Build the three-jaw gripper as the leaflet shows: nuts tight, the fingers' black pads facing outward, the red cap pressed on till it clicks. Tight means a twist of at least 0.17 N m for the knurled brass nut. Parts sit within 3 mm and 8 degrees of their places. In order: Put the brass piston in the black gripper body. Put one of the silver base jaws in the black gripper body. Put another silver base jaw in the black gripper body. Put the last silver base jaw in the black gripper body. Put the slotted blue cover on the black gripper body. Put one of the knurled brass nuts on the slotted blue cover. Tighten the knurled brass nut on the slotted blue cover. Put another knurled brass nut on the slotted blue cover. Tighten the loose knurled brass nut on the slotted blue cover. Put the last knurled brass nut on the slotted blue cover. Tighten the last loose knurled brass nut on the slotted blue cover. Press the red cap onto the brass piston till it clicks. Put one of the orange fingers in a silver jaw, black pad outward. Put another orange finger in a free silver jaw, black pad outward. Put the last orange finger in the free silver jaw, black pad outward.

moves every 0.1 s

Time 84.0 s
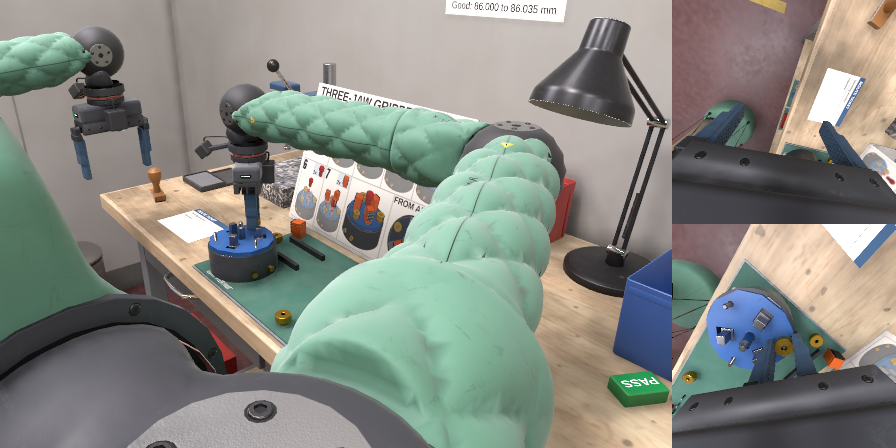C524 R464611490500600500507500600024e552553398 L399589506500600501575499566105e294547435

R500498499501556500500
R500498498501557500500
R500498498501556500500e493507503
R500498498501557500500
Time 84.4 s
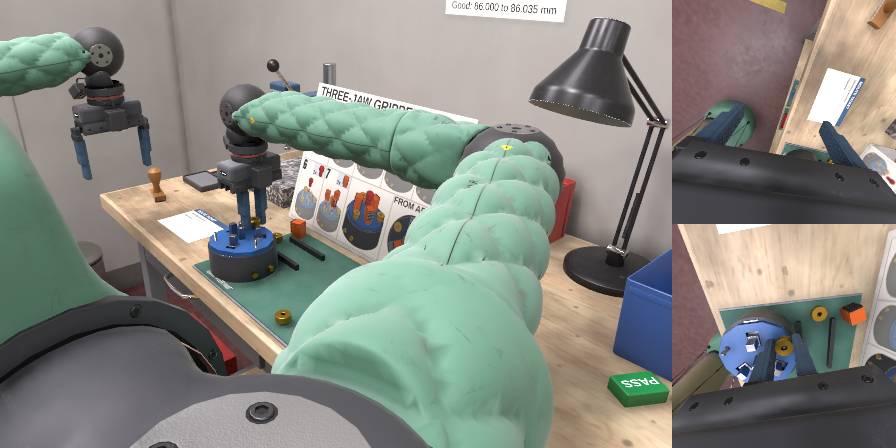C524 R464611491500600500577500564024e552554398 L399589506500600501575499566105e294547435

R500498498501556500500
R500498498500557500500
R500498498500557500500e490509504
R500498498500558500500 Le503499504
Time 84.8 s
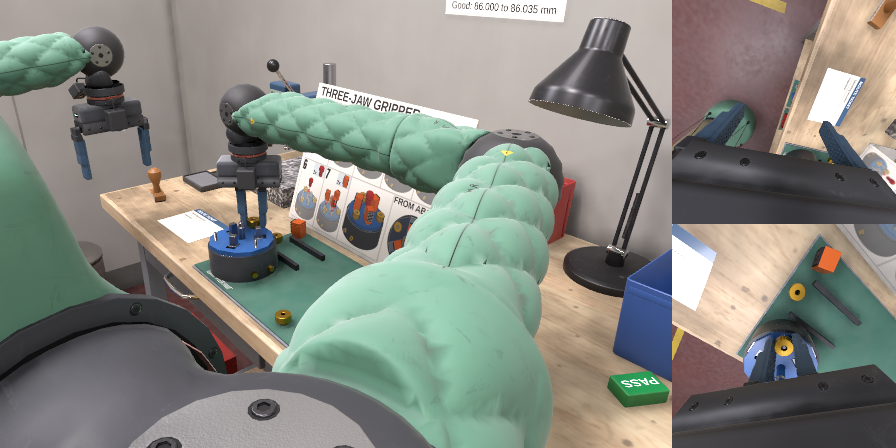C524 R464611491500600500599500487024e552555398 L399589506500600500575499566105e294547435

R500498498500557500500
R500498498500557500500
R500498498500556500500
R500498498500558500500
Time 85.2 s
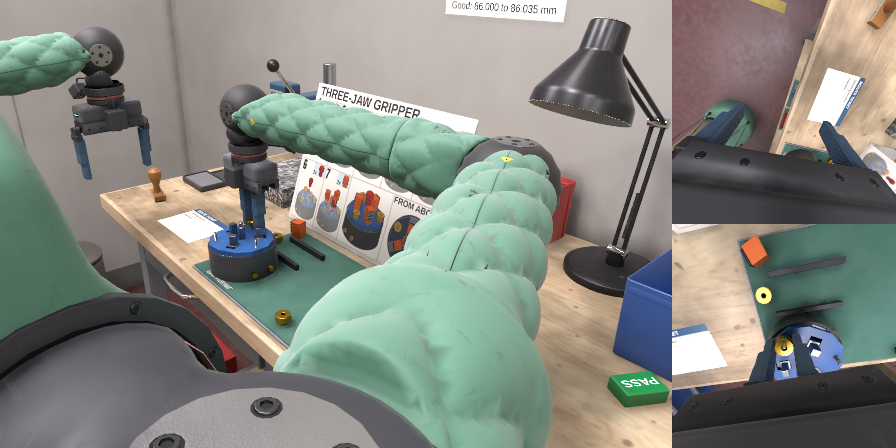C524 R464611491501600500558500419024e551557398 L399589506500600501575499566105e294547435

R500498498500556500500
R499498498500556500500
R499498498500557500514
R499498498500544500508
